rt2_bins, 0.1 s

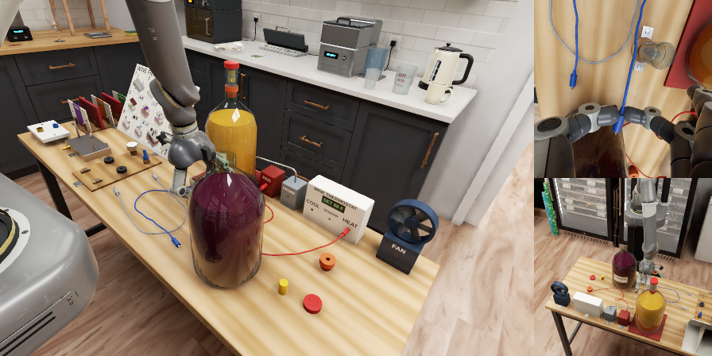R 525 109 123, 11 -6 -99, 99 -3 11, 4, tips 0 -17 157, 30 97 175, 0 10 160, -30 97 175. Base. Camera 53 -359 610, 72 40 -56, 52 -85 6

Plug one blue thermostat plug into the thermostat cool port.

0 127 128 148 129 128 136 255 128 129 128 128 128 128 128 127 127 128 128 128 128 128 128
